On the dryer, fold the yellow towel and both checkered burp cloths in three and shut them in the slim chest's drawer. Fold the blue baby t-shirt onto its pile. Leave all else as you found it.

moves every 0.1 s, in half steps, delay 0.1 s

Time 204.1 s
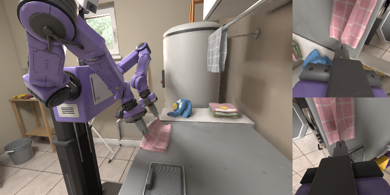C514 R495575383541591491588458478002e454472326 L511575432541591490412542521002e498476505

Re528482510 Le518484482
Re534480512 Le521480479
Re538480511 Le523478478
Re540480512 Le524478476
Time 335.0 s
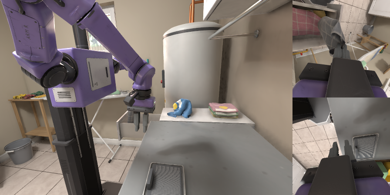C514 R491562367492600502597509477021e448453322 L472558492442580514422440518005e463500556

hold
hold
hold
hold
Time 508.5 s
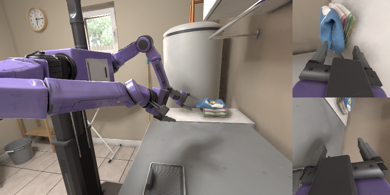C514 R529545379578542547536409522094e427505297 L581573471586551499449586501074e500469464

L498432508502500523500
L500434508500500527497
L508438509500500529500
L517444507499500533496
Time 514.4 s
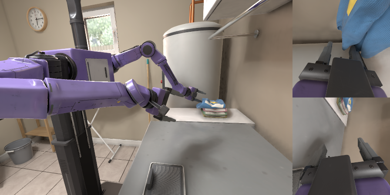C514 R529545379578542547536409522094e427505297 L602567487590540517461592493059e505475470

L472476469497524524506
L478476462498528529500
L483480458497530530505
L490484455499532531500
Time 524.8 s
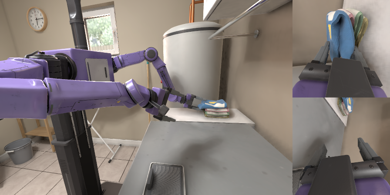C514 R529545379578542547536409522094e427505297 L598577472592532478469595507065e510484491

L500514500506500523494
L500514500504500514500
L498508499501500502497
L498504501498500491500
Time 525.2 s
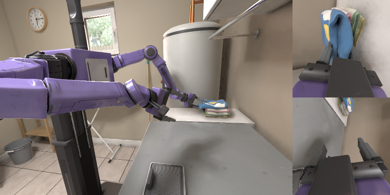C514 R529545379578542547536409522094e427505297 L599579472589541479460591510047e509483491

L496502501495500482497
L493500502494500477500
L493498502495500476497e506530500
L493498502495500476500
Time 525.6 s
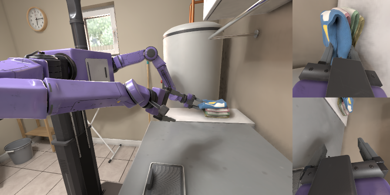C514 R529545379578542547536409522094e427505297 L598579472592534478467594508042e510486490

L493496502495500476497
L493498502495500476500
L493496502495500476497
L494496500494500477500
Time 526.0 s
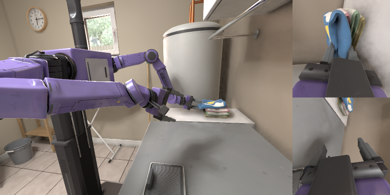C514 R529545379578542547536409522094e427505297 L597578472595520478481598505036e511491490

L496498501495500482500
hold
L498500501
hold
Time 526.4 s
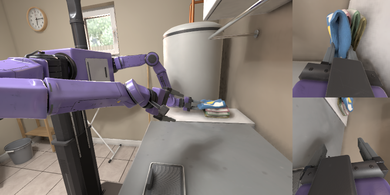C514 R529545379578542547536409522094e427505297 L596578472597512477488599503036e511494489

hold
hold
L500498500499500502497
L498496499501500504500
L498494501502500507500
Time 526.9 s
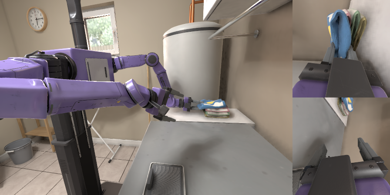C514 R529545379578542547536409522094e427505297 L596578472597512477488599503033e511494489

L496494501504500509497
L496494501503500511500
L496494501501500511497
L496492501
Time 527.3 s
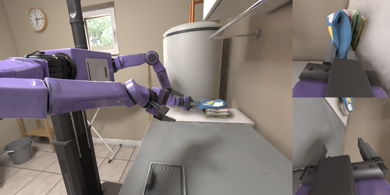C514 R529545379578542547536409522094e427505297 L596577472596517478484599504027e511490490

L496494501501500504497
hold
L498498499500500500497
hold
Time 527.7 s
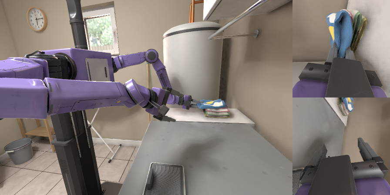C514 R529545379578542547536409522094e427505297 L595576472596519478481598504021e510488490

L500500500500500500497
hold
L500500500500500500497
hold
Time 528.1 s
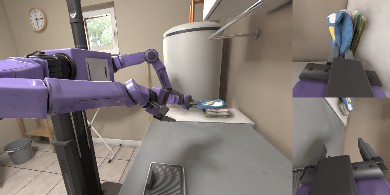C514 R529545379578542547536409522094e427505297 L595576472596519478481598504016e510488490

L498500499500500500497
hold
L498500501500500500497
L499500502
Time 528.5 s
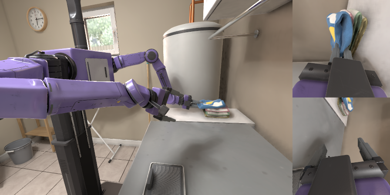C514 R529545379578542547536409522094e427505297 L595576472596519478482598504012e510488490

L499502502500500500497
L500502500
hold
hold
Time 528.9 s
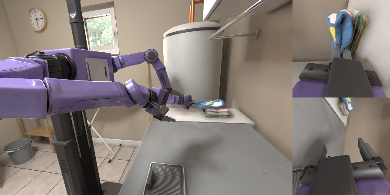C514 R529545379578542547536409522094e427505297 L595576472596518478482598504011e510489490

hold
L502490501501500502500
L504474499
L509452498502500507500e490450514
L516432496502500507500e485436516
L523422494502500509500
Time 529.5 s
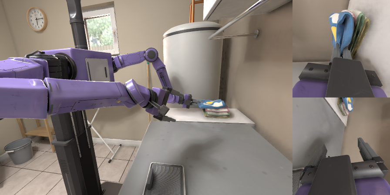C514 R529545379578542547536409522094e427505297 L596572472595520478480598505010e509483491

L527418493502500509500
L534418491
L540418491502500507500
L547422489
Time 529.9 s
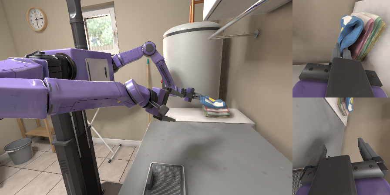C514 R529545379578542547536409522094e427505297 L600561471594524478476597505010e506474492

L552426486501500504500
L557432483
L563436483e496490501
L570442483e502504499
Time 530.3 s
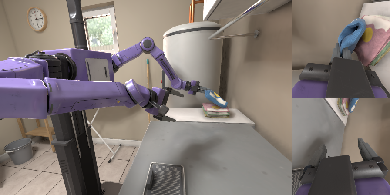C514 R529545379578542547536409522094e427505297 L608550469594527478474596506010e505470492

L574448482501500498500e507516496
L578462481
L581476480499500496500
L583488478498500493500
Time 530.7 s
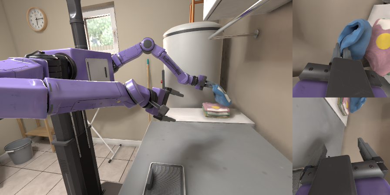C514 R529545379578542546536409522094e427505297 L621542466594526478475597506010e506473491

L581496478498500491500
L573500479498500491500
L559504484498500493500
L538502490
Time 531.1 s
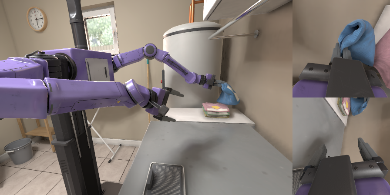C514 R529545379578542546536409522094e427505297 L631542463595523478478597506010e510485488

L520502495
hold
hold
hold
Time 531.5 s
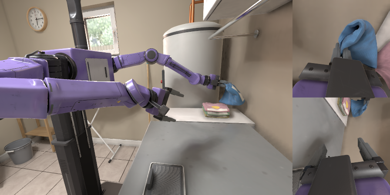C514 R529545379578542547536409522094e427505297 L635542463595521478479598505010e511489487

hold
hold
hold
hold
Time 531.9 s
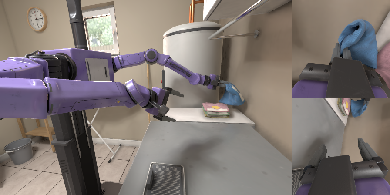C514 R529545379578542547536409522094e427505297 L635542462595521478480598505010e511489487

hold
hold
hold
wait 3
L511500497499500496500
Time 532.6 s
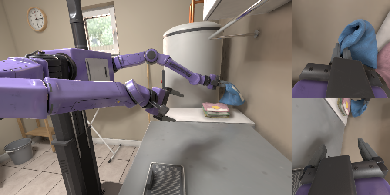C514 R529545379578542547536409522094e427505297 L635542462595521478480598505010e511489487

L525500493498500491500
L536504490496500484500
L538508490495500480500
L527518493495500482500
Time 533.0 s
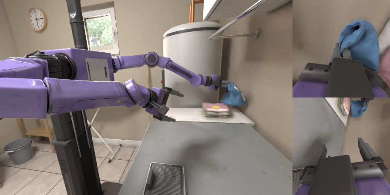C514 R529545379578542546536409522094e427505297 L639542461596515477485599504010e511498485

L511524499
L495520503
L482510505
L469502508
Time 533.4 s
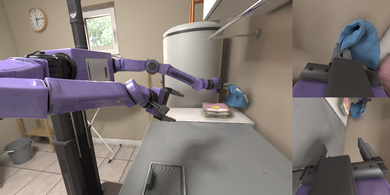C514 R529545379578542547536409522094e427505297 L640545461597510477490600502010e511506484

L457496511501500502500e504416528
L450494513
L446494514501500504500
L442498512501500504500
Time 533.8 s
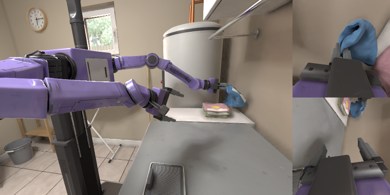C514 R529545379578542547536409522094e427505297 L634545463597511477489599503010e511493488

L442504514502500507500
L442508514502500507500
L442512514502500509500
L442516514502500509500
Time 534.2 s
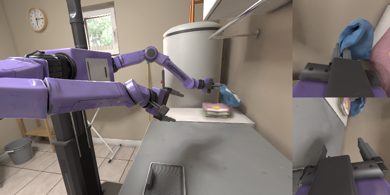C514 R529545379578542547536409522094e427505297 L625546465596514477486599504010e509483490

L444520515
L452522513500500506500e491474516
L462520510501500504500e494484515
hold
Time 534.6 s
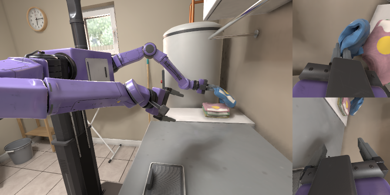C514 R529545379578542547536409522094e427505297 L617549467596518478482598504010e508478493

L487506502
hold
hold
hold
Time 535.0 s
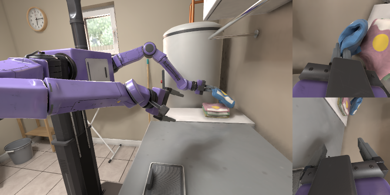C514 R529545379578542547536409522094e427505297 L616550467596519478482598504010e508478493

hold
hold
L500500500
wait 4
L495504503
L489508503501500502500
L479516507
L473522507501500504500
L469526508501500504500
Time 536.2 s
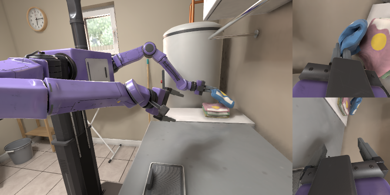C514 R529545379578542547536409522094e427505297 L614551467595520478481598505010e508477494

L469530508500500506500
L469532506502500507500
L471536506502500507500
L473538507502500507500
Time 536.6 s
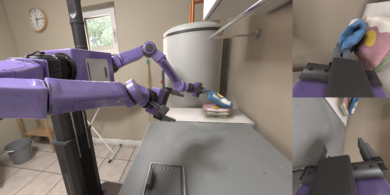C514 R529545379578542547536409522094e427505297 L610555468595523478478597505010e507477494

L476542505502500509500
L479542507504500509500
L482544505503500511500
L484546504503500511500
